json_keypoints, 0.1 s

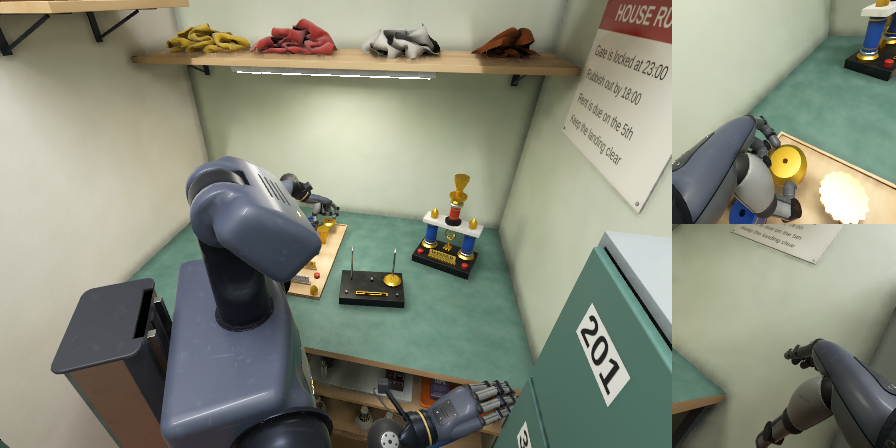R 469 -83 908, 84 -2 -54, 54 -2 84, 96, tips 15 -12 123, 21 106 124, 4 106 125, -13 107 122, -28 104 102. L 371 739 856, 16 -40 -90, -93 -36 0, 31, tips 16 -15 108, 16 -78 109, 6 -45 64, -10 -41 58, -22 -41 52. Base. Camera 78 -361 1602, 24 80 -55, 96 -29 -1
{"right": {"points": [367.3, -80.4, 972.3, 437.5, -82.3, 859.0, 499.7, -84.1, 957.0], "thumb": [15.0, -12.1, 123.0], "index": [21.1, 105.7, 124.2], "middle": [4.0, 106.4, 125.3], "ring": [-12.5, 106.7, 121.6], "little": [-28.2, 104.4, 102.2]}, "left": {"points": [352.7, 787.4, 963.8, 347.6, 729.8, 855.6, 395.3, 748.0, 855.7], "thumb": [15.5, -15.3, 108.3], "index": [15.7, -78.3, 108.6], "middle": [6.5, -44.6, 63.7], "ring": [-9.7, -41.4, 57.5], "little": [-21.7, -41.1, 52.1]}, "base": [0.0, 0.0, 0.000]}

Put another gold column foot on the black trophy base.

{"right": {"points": [367.3, -80.4, 972.2, 437.5, -82.3, 859.0, 499.6, -84.1, 956.9], "thumb": [14.9, -12.0, 123.1], "index": [21.1, 105.6, 124.3], "middle": [3.9, 106.3, 125.3], "ring": [-12.6, 106.7, 121.6], "little": [-28.2, 104.3, 102.2]}, "left": {"points": [352.8, 787.0, 964.8, 354.8, 732.0, 856.6, 388.4, 744.8, 856.7], "thumb": [15.9, -23.2, 107.1], "index": [16.7, -70.3, 106.6], "middle": [6.5, -44.7, 63.2], "ring": [-10.7, -42.4, 56.5], "little": [-21.5, -41.3, 51.7]}}
